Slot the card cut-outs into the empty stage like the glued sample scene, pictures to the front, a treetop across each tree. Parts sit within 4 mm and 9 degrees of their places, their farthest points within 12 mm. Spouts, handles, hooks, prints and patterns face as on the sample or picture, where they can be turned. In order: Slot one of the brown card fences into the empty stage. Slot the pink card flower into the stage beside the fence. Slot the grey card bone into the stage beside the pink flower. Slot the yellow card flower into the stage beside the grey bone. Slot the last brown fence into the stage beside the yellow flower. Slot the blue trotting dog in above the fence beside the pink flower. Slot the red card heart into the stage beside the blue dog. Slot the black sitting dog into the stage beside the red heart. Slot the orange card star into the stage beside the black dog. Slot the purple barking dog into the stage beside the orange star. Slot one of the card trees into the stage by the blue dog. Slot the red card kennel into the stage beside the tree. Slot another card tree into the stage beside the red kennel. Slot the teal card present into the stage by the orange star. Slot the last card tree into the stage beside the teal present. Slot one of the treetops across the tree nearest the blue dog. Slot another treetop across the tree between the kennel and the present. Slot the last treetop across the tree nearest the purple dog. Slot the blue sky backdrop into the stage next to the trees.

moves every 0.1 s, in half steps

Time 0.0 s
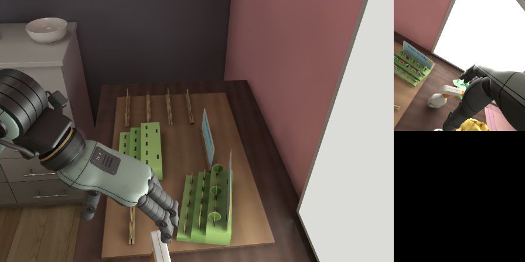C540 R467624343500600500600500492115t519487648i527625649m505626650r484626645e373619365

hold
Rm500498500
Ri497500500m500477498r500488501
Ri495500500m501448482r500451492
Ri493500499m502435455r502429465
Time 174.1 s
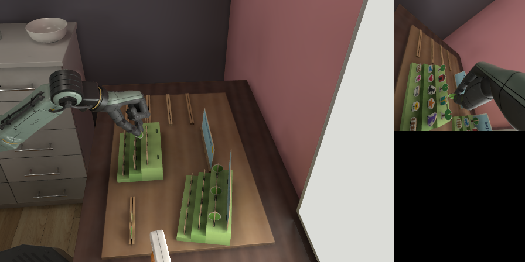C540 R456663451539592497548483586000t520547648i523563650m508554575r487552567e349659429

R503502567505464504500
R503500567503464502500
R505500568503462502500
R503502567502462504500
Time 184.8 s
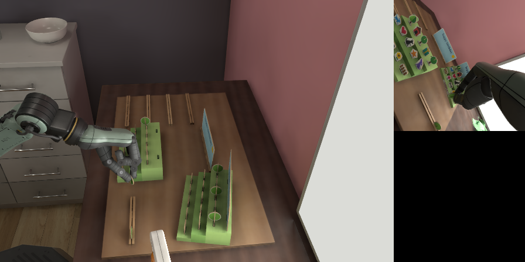C540 R456663406535590474585482550000t520548648i523563650m508554576r487551568e343660427

R504498562503462505500
R504500562503462505500
R504500562503462502500
R503502561503462502500
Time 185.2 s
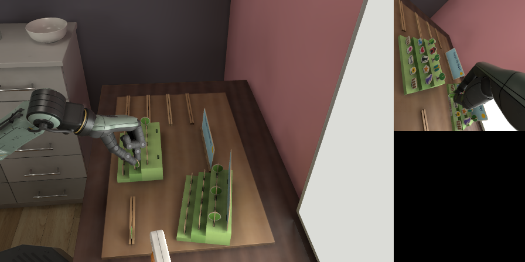C540 R457663420539591485568483572000t520548648i523563650m508554576r487551568e348659426

R503500561505462504500
R504500562505462504500
R504502562503464502500
R504502562503464502500
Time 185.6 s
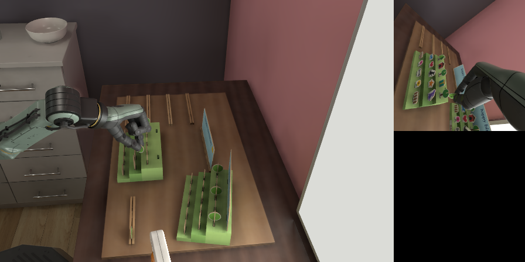C540 R458663435539592498545483588000t520548648i523563650m508554576r487551568e355658425

R504500562505462504500
R504498562503462505500
R506500561502462504500
R505500555503462502500
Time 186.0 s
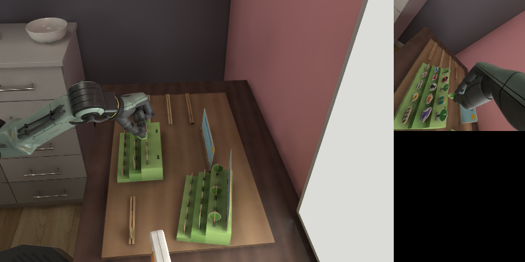C540 R459663449535593510519482597000t520548648i523563650m508554576r487551568e364655425

R506502548503466502500
R504506537502480501500
R502510527
R499512514
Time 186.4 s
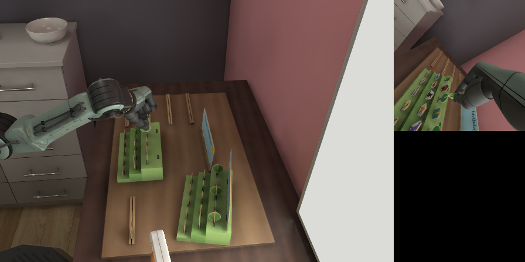C540 R460664458532593517503481598000t520548648i523563650m508554576r487551568e369653427

R498510506
R500506500
hold
hold
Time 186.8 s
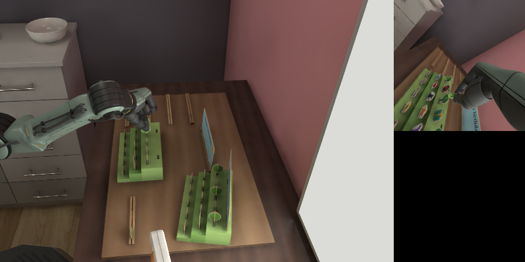C540 R460666458532593517503481598000t520548648i523563650m508554576r487551568e368654427

hold
R502502501
R503504502
R505506504
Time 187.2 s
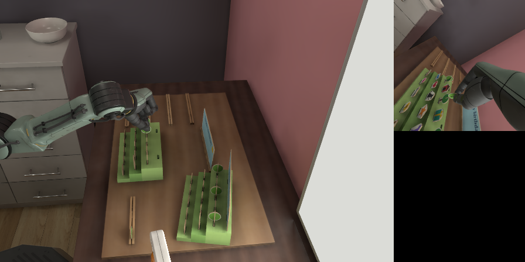C540 R460666459532593517503481598000t520548648i523563650m508554576r487551568e369654427

R506506505
R503506502
R501504498
hold
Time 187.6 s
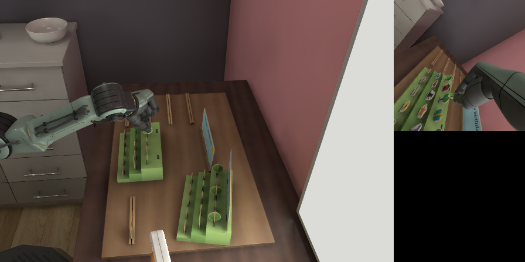C540 R461668459532593517503481598000t520548648i523563650m508554576r487551568e369653427

hold
hold
R497510500
R496518499
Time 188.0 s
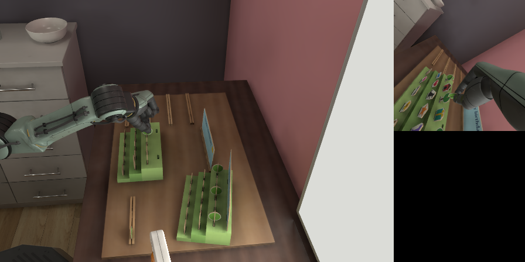C540 R461669459532593517503481598000t520548648i523563650m508554576r487551568e368654427

R497514500
hold
R500500500
hold
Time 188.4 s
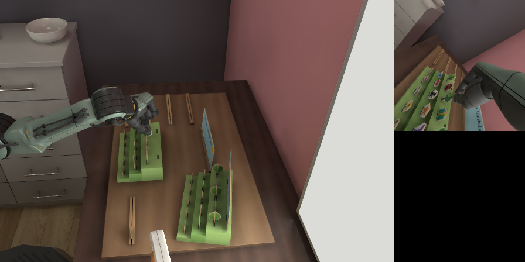C540 R461670459532593517503481598000t520548648i523563650m508554576r487551568e367654427

hold
R500504500
R500508500
Rt503511496r499500499
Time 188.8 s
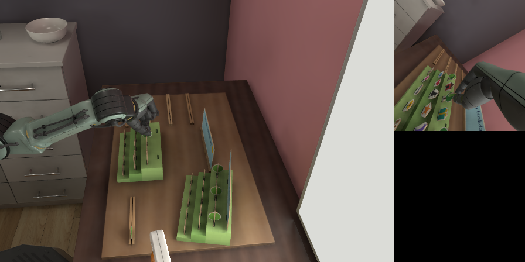C540 R461671459532593517503481598000t520548648i523563650m508554576r487551568e367654427

hold
hold
R490502500504500485500t501506498i501495498
R484504498504500472500t499500500i500499500r501500501
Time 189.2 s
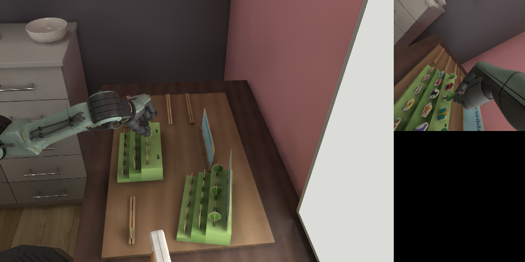C540 R460672459539590518502479598000t520548648i523564650m508554576r486551567e364655427

R486502499502500478500t500499500i500501500
Rt500499500
Rt500499500i500501500
Rt500499500i500501500
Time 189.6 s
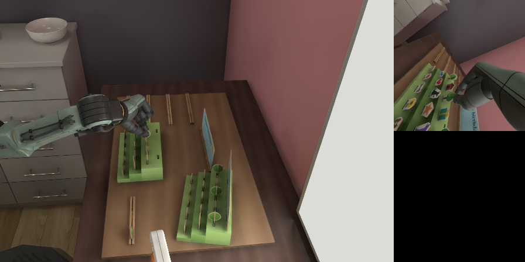C540 R459671459545587519500479598000t519546648i523565650m508554576r487551568e359657428

Rt500495500i499505500m500500501
R498494499t500493500i499506500m500501504r500498505
R499484494t500494500m500498508r500497508
R502478491t500498500m500499505r500497508
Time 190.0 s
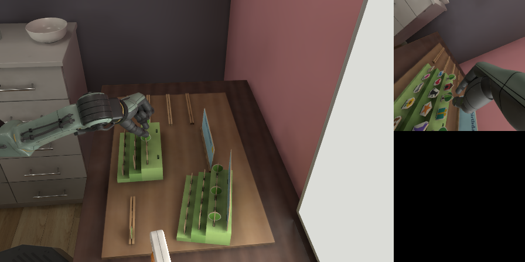C540 R459669458545587519500479598003t519540648i522571650m508553582r487549574e359657427

R502486494m500499508r500499506
Rm500500506r500500504
Rm500500506
hold
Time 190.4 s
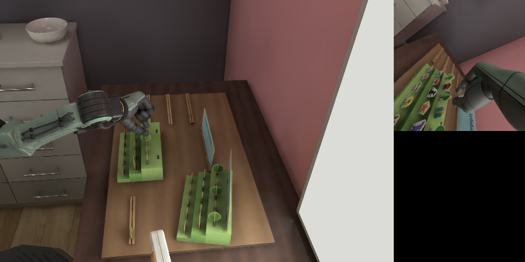C540 R459668458545587519500479598003t519540648i522572650m508553589r487548579e360656427

Rr500500501
hold
hold
R499498492
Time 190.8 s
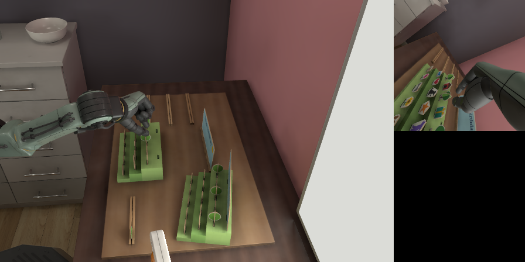C540 R459668457545588519500479598003t519540648i522572650m508553589r487548580e360656427

R499498482
R498498470500514500500
R498500460502530501500
R498500448500536500500
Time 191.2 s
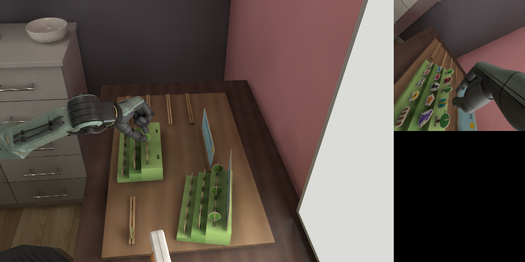C540 R459668449546588513515478597003t519540648i522572650m508553589r487548580e357657426

R496498438500536500500
R496500431500538500500
R499502428500538500500
R500500429500538500500
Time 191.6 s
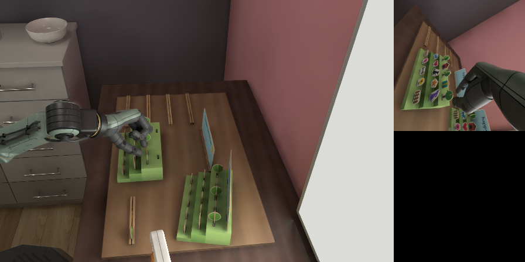C540 R458668433548588500541478588003t519540648i522572650m508553589r487548580e349659426

R499500430499538502500
R497500429497538500500
R499500428498536499500
R499500428500536500500
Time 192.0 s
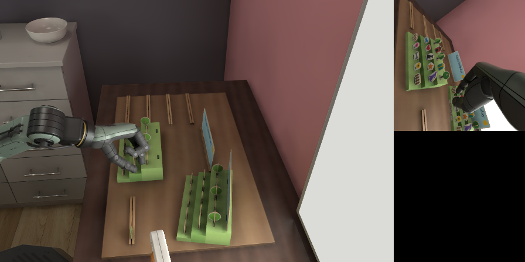C540 R458668417546588486564478573003t519540648i522572650m508553589r487548580e344660426

R500500429499538502500
R500500429497538500500
R502500427497538500500
R500500429500538500500
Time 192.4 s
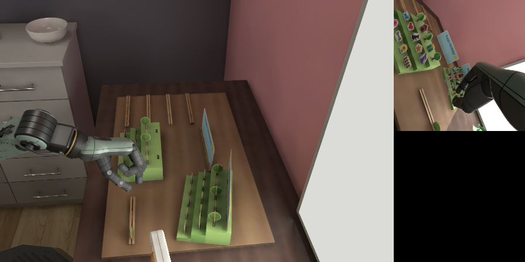C540 R457668400539588474583479552003t519540648i522572650m508553589r487548580e342660427

R500502429500538500500
R501514432497538500500
R503530438497538500500
R503546454499536502500
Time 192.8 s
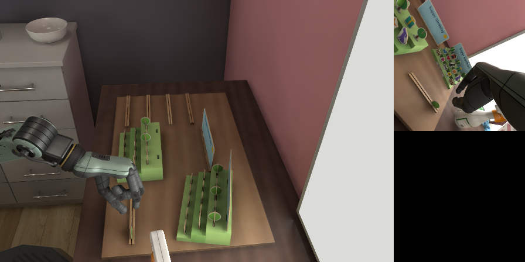C540 R457672385530588464594479526003t519540648i522572650m508553589r487548580e341660427

R502556471497536500500
R503556487497538500500
R502548497498536499500
R502534501498522499500
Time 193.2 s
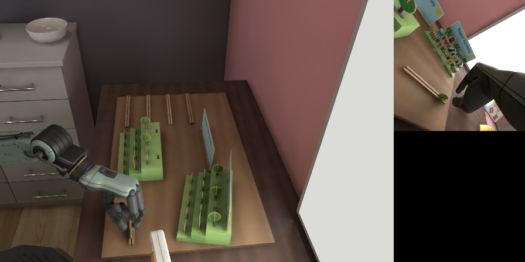C540 R457683382519588457598479501003t519540648i522572650m508553589r487548580e338660429

R500524503500508500500
hold
R500504500
hold
hold
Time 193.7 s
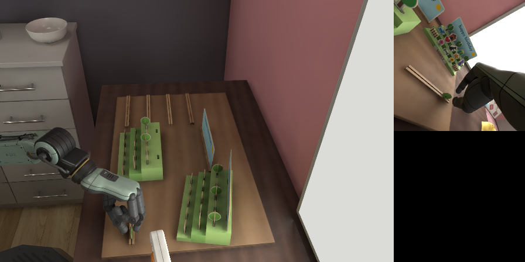C540 R457686382519588457598479499003t519540648i522572650m508553589r487548580e337660429

R500512510i500498500
R499522517t500504500i500495500
R498520512i500495500
R499514504i501494500
